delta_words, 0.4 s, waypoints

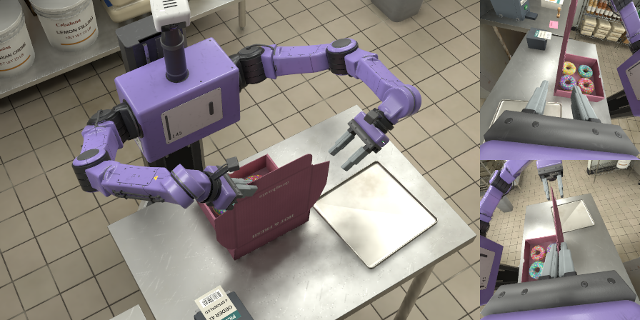R -4 1221 788, 66 64 38, 51 -1 -86, 6. L 232 1297 927, -71 57 -41, -50 0 86, 46. Base. Camera 2440, -2 81 58, 100 2 0

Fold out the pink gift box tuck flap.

R left 7 down 3 away 11 tipnear 19 tipright 11 open 1 L right 0 B500500500
